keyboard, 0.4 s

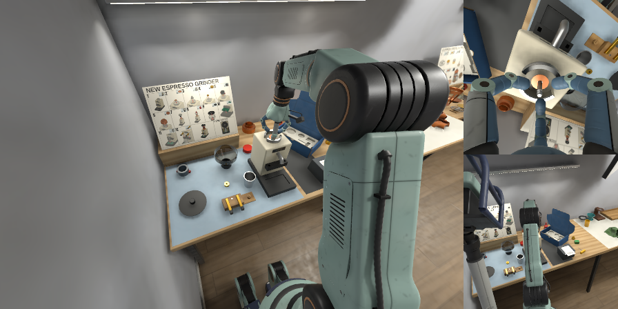R 182 431 537, 0 100 1, -95 0 -30, 38, tips 0 -27 133, 24 13 133, -24 13 133. Base. Camera 1462, 0 72 69, 100 0 0

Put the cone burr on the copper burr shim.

> r20
